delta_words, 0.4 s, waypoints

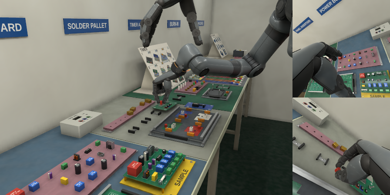R 62 310 966, -3 100 0, -87 -2 49, 0, tips 16 36 123, 24 57 125, 6 44 65, -13 42 57. L 60 38 567, 0 100 0, 100 0 -3, 96, tips 17 13 122, 29 -106 123, 6 -107 125, -18 -107 121. Base. Camera 401, 0 30 96, 100 1 0

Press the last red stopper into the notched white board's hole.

R right 130 down 12 near 10 cw 6 open 1t502507498i499493498m500500500r500501500 L right 0 B500500500
